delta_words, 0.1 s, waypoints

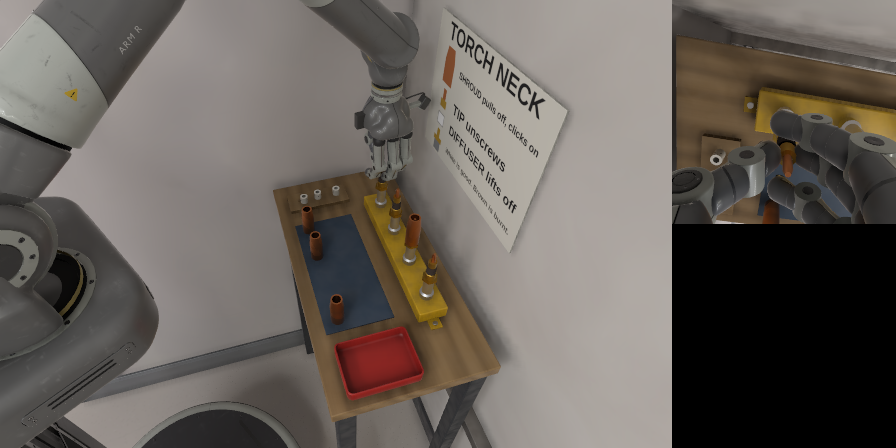R 83 610 745, 0 100 -1, 38 -1 -92, 8, tips 0 -14 175, 30 -2 173, 0 18 179, -30 -3 172. Base. Camera 1611, -2 73 69, 100 3 0

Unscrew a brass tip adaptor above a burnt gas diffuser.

R up 1 near 2 ccw 41 tipleft 1 close 8t500521489i500501500m500480492r500501500 B500500500
